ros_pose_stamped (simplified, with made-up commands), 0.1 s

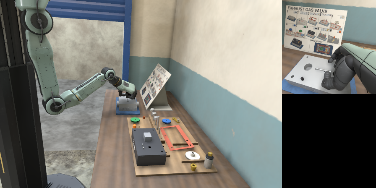R 393 428 888, -13 49 -86, 96 28 1, 26, tips 22 29 129, 20 96 147, 8 53 89, -13 49 80. Base. Camera 748 -782 1343, -20 92 -32, 97 23 7
pose: {position: {x: 0.3930, y: 0.4278, z: 0.8883}, orientation: {x: -0.578, y: -0.773, z: -0.161, w: 0.207}}
gripper: {position: 0.0264}
thumb: {thumb_x: 0.0222, thumb_y: 0.0288, thumb_z: 0.1291}
index: {index_x: 0.0200, index_y: 0.0959, index_z: 0.1472}
middle: {middle_x: 0.0081, middle_y: 0.0527, middle_z: 0.0892}
ring: {ring_x: -0.0132, ring_y: 0.0485, ring_z: 0.0797}
base: {forward: 0.0000, left: 0.0000, turn_left: 0.000}

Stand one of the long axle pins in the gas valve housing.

pose: {position: {x: 0.3935, y: 0.4284, z: 0.8852}, orientation: {x: -0.579, y: -0.773, z: -0.156, w: 0.207}}
gripper: {position: 0.0255}
thumb: {thumb_x: 0.0222, thumb_y: 0.0318, thumb_z: 0.1291}
index: {index_x: 0.0195, index_y: 0.1006, index_z: 0.1480}
middle: {middle_x: 0.0081, middle_y: 0.0527, middle_z: 0.0893}
ring: {ring_x: -0.0132, ring_y: 0.0486, ring_z: 0.0794}
base: {forward: 0.0001, left: 0.0000, turn_left: 0.000}
